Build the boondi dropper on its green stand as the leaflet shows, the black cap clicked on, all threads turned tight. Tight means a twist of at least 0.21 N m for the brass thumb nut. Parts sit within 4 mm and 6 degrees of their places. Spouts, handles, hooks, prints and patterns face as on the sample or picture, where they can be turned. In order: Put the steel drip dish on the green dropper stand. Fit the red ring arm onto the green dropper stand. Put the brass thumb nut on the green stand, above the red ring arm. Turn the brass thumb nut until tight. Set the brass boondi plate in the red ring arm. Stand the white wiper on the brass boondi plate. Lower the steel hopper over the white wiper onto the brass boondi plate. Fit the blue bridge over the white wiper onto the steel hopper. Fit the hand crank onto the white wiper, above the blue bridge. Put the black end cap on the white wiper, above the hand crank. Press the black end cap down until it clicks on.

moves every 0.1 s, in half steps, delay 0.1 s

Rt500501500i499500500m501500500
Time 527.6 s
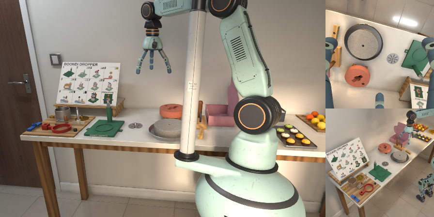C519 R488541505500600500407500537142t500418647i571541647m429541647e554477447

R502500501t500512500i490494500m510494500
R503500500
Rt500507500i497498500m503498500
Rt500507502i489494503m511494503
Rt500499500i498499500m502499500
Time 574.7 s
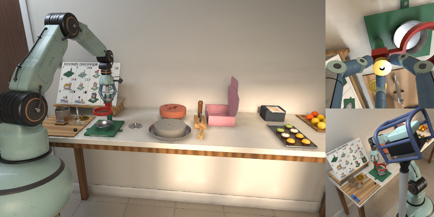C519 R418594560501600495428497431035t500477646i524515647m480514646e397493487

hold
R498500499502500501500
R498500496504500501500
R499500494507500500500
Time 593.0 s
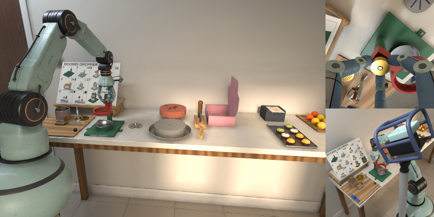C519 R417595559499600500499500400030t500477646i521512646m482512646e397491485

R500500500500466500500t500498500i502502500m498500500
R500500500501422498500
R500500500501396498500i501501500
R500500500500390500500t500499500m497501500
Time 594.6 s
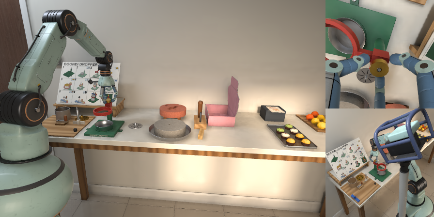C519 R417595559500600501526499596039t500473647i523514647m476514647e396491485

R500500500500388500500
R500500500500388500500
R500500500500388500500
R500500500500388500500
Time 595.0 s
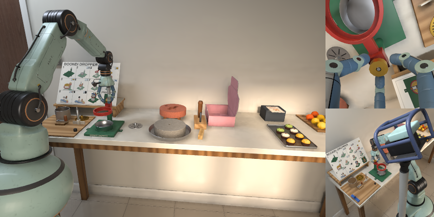C519 R417595559500600500446499584039t500473647i523514647m476514647e397491485

R500500500500386500500
R500500500500388500500
R500500500501388498500
R500500500501388498500
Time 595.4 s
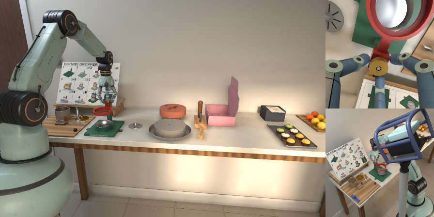C519 R417595559499600500401499517039t500473647i523514647m476514647e397491485

R500500500500388500500
R500500500500388500500t500503500i498498500m503498500
R500500500500398500500t500505500i496497500m505497500
R500500500500410500500t500506500i495497500
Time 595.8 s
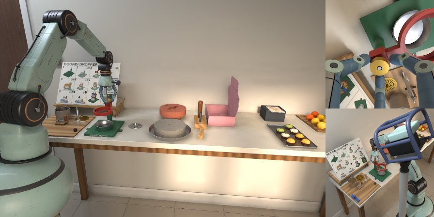C519 R417595559500600500421500439036t500474647i523513647m478513647e397491485

R500500500500440500500t500503499i496498499m505497498
R500500500500476500500t500509497i489494495m511493495
Rt500509496i489492495m511494495
Rt500507497i491493496m508496497
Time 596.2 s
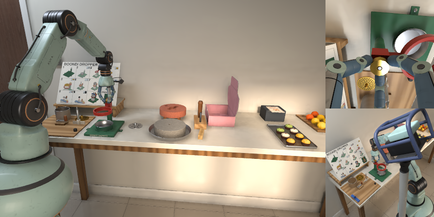C519 R417595559500600500448500415027t500478646i518512646m483510646e397491485

Rt500506498i494494497m505497498
R500498500500534500500t500510496i489491494m510494495
R500500500500578500500t500513494i485488491m514491492
R500500500500604500500
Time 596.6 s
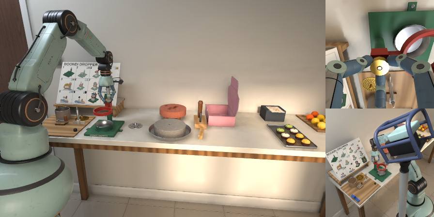C519 R417595559500600500433500426026t500478646i519511646m484511646e397491485

R500498500500610500500t500514494
R501498498500610500500i484490492m512490493
R501498498500612500500t500516493i481489490m515488491
R501498498500614500500t500518492i479488488m517487489
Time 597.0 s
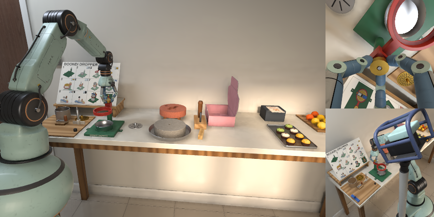C519 R417595559500600500400500499025t500479646i518510646m485510645e397491485

R500498497500610500500t500519491i478487487m519486488
R500498497499612502500
R498498499499612502500i480486488
R498498499499612502500t500518491m519486488
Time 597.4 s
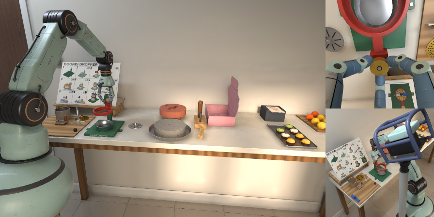C519 R418595559500600500432500574024t500479646i517511646m484510645e397491485

R497500498500610500500
R497500498500612500500
R497498498499614502500m517486488
R497498498499614502500
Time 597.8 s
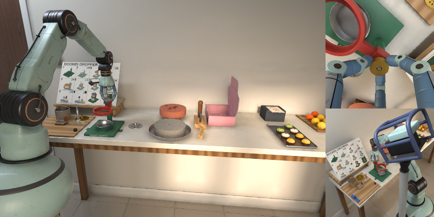C519 R418595559500600501509499600025t500479646i519508646m484511646e397491485

R497500498500612500500i477492488m518485488
R497500500500614500500t500516492i476498488m518485488
R499498502500612500500t500510496i480507493m514487492
R500498503500612500500t500510495i477510492m516485490
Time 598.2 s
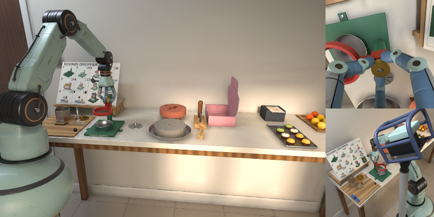C519 R417595559500600500579500561024t500482645i520498644m482512646e396491485

R502498501500614500500t500511494i477510492m518482488
R501500498499614502500t500513493m518477486
R501500496499612502500t500514493i479503491m516472485
R497500493499614502500t500515492i481499491m515468484
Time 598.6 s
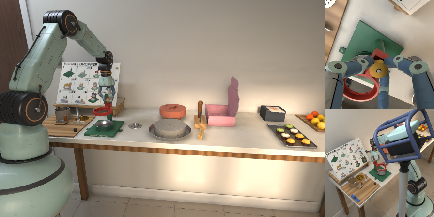C519 R418595560500600501598500482024t500481645i513509644m486520646e396491485

R494500491499612502500t500517492i485497493m512465484
R491498491499612502500t500516492i488497494m509465485
R490498493499614502500t500516493i490497496m508471488
R490500497500590500500t500508497i494499498m507490496
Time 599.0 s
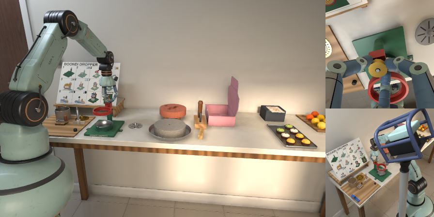C519 R419595559500600500553500415022t500479646i513510644m491518645e397491485

R488500499500556500500t500500499i499501500m501502500
R490500500500534500500
R492500501499526502500
R493502500499526502500t500501500
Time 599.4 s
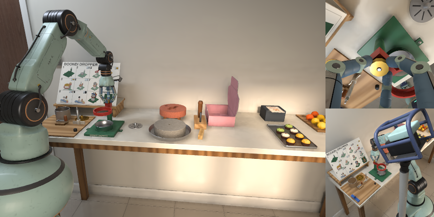C519 R418595559500600501515501401028t500478646i517511646m492521644e397491485

R496502499500526500500t500498500i496501498m497500500
R496502499500518500500t500497500i496501497m496500500
Rt500497500i495501497m496500500
Rt500501500m498500500
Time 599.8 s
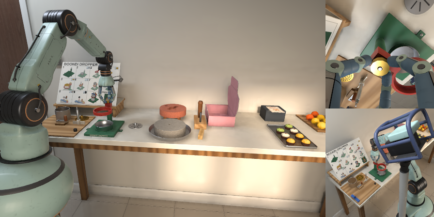C519 R418595559500600501499501400031t500476646i518512645m489521644e397491485

Rt500499500i495501497m498501500
R497500500500466500500i495501497
R497500500500420500500t500499500i495501497m499501500
R498500499500396500500i495500498
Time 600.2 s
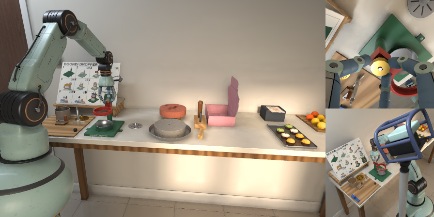C519 R418595559500600501517501401033t500474646i517515644m487522645e397491485

R500500500500390500500i496498498
R500500500500390500500i497496499
R499500502500386500500i497496499
R499500502500386500500
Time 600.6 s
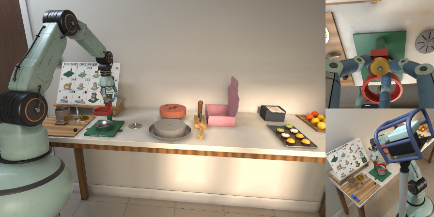C519 R418595559500600500584500446033t500475646i513518643m487522645e397491485

R497500500500390500500
R497500500500386500500i499495500
R497500500500388500500i500494500
R498500499500386500500
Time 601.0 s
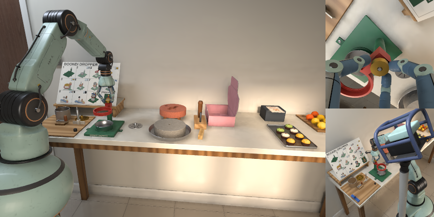C519 R418595559500600500597500526032t500475646i513518643m487522645e397491485

R498502499500388500500i501494500
R498502499500390500500i501493500
R498500499500388500500i502493500
R498500499500386500500i501494499
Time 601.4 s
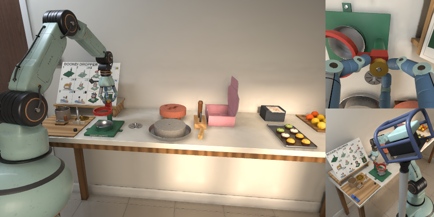C519 R417595559500600501546499589031t500475646i515513644m487522645e397491485

R501500498498388499500
R501500498498388499500i500496499
R500500500500388500500i499499499
R500500500500388500500
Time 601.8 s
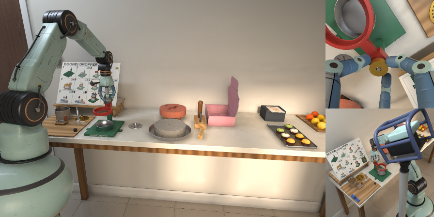C519 R417595559500600500465500594031t500475646i517510644m487522645e396491485

R501500498500388500500i499499499
R501500498500388500500i498499499
R500500500500388500500i498500499
R500500500500388500500i498501499
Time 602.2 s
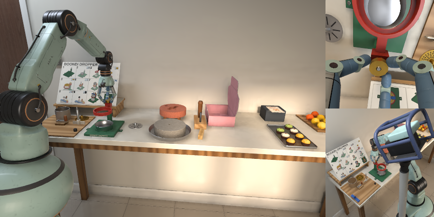C519 R417595559500600500407500537032t500475646i517511644m487522645e397491485

R502500501500386500500
R502500501500388500500i499499500
R500500500500388500500t500500501i506499503m497496501
R500500500500398500500t500503501i507500503m495489502
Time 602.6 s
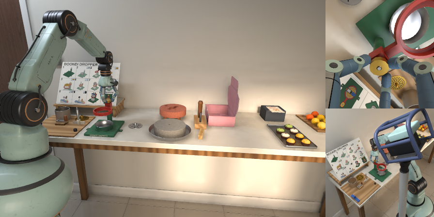C519 R417595559500600500410500456032t500475646i517514644m487522645e397491485

R500500500502408501500
R500500500502440501500t500501500i500499501m496494501
R500500500500476500500t500506498i491494497m506493497
Rt500513494i482489492m515490492
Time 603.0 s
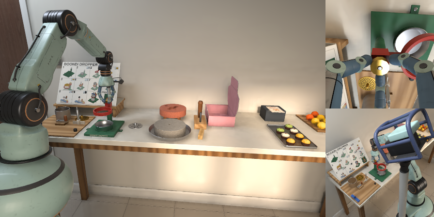C519 R417595559500600500447500415031t500477647i522513647m481512647e397491485

Rt500512495
Rt500510496i489493495m512493494
Rt500508496m511493494
R500500500500504500500t500510496i488493495m512492494
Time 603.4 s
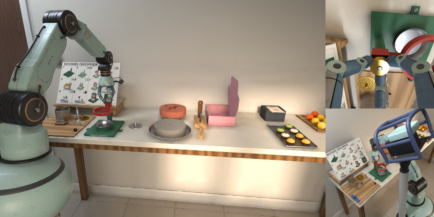C519 R417595559500600500447500415026t500479646i518511646m483510646e397491485

R500500500500542500500t500512494i485491492m515490491
R500500500500584500500t500513495i484490492m516490491
R500500500500606500500t500513494i484490491
R501500498500612500500t500515493i481490490m516489491
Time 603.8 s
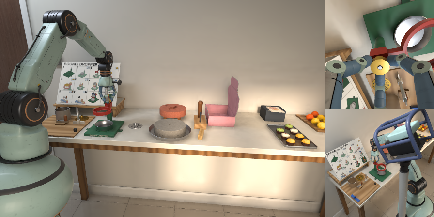C519 R417595559500600500418500443025t500478646i519510646m484510645e396491485

R501500498500614500500t500516493
R501500498498612499500t500517492i480490489m518487489
R501500498497610500500t500518491i479489488m520487487
R500500497499612502500
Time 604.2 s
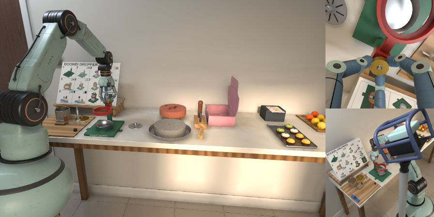C519 R417595559500600500403500523025t500479646i518510645m484510645e396491485

R500500497500614500500i480488488m520487487
R498500496500614500500
R497500498500614500500
R495500497499608502500
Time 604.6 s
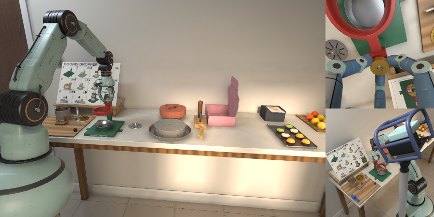C519 R418595559500600500452500588025t500478646i518510645m484510645e397491485

R495500497499584502500m519484487
R498500496499558502500i481489489m517480487
R498500496499540502500t500519491i483488490m515476487
R498500496499538502500i484488490m513474487
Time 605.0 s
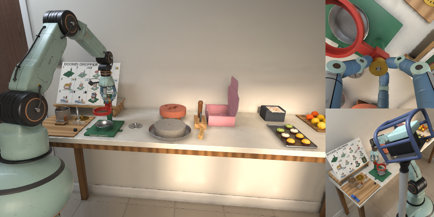C519 R418595559500600501506499600025t500478646i515511645m488517645e397491485

R498500496500538500500
R498500496500542500500i486489491m511471486
R499498494499566502500t500519491i487490492m509469487
R499498494497592500500
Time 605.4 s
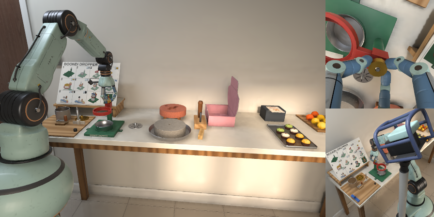C519 R417595560500600501536499593024t500478646i513511644m491519645e396491485

R499498494497580500500i490490493m505466487
R497498493500550500500i491489494m504470489
R497498493500534500500
R496500495500530500500i492487493m504471489
